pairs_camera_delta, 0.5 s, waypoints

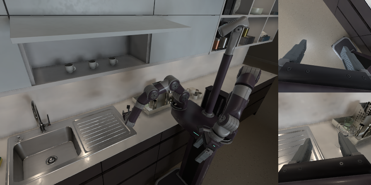R -95 161 1365, -13 -26 96, 96 -27 6, 71. L 302 307 810, -46 77 45, 23 -39 89, 94. Camera 1042, 5 -86 -51

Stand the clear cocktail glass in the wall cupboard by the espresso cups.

R: position x=+53 y=+70 z=+133 rotation rx=-4.8 ry=+15.4 rz=+26.0 grip=-3 | L: position x=+0 y=+0 z=+1
